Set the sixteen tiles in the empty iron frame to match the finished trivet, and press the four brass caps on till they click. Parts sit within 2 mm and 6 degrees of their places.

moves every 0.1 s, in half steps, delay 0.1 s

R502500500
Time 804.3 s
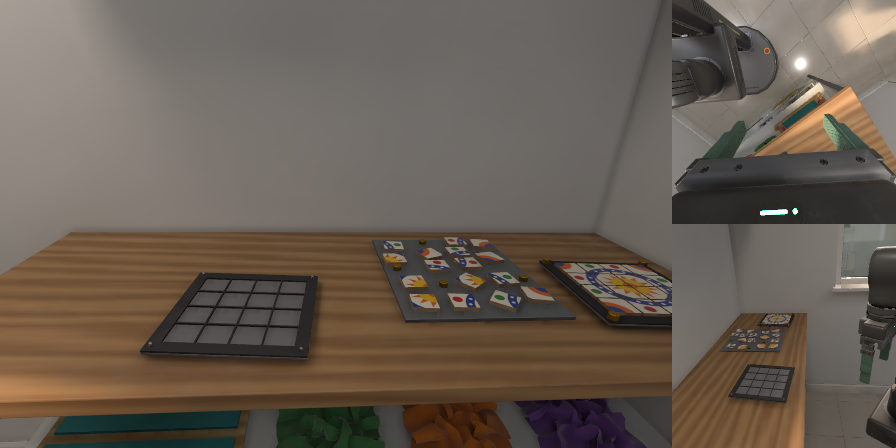C520 R384518298500600500415500552110e455455240

R502494500
R502480500e500482500
R502464500e500464500
R502456500e500454500
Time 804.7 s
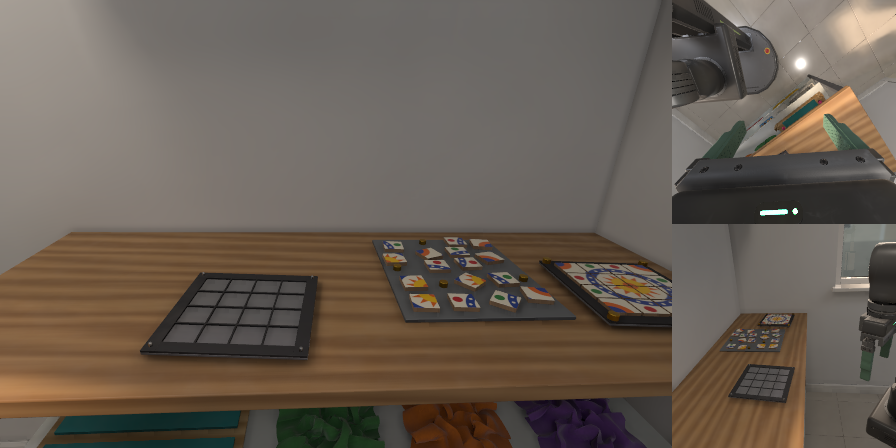C520 R384515298500600500415500552110e455454240

R502460500e500456500
R502472500e500468500
hold
hold
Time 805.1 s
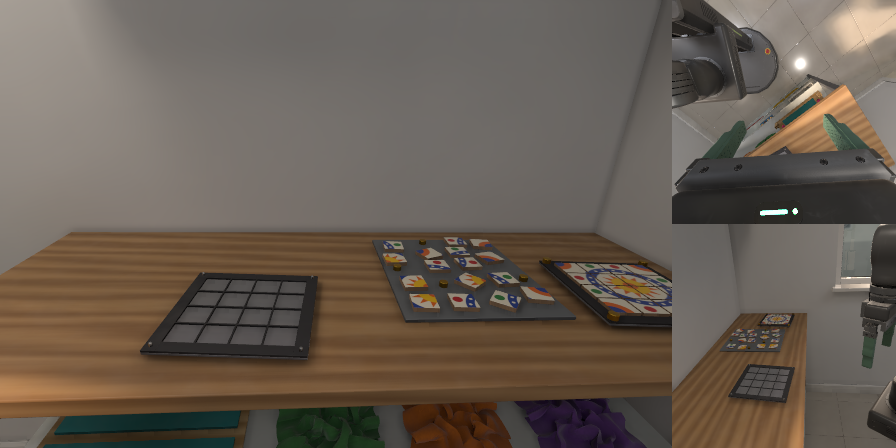C520 R384508298500600500415500552110e455445240

hold
hold
hold
B500499501
B503496503
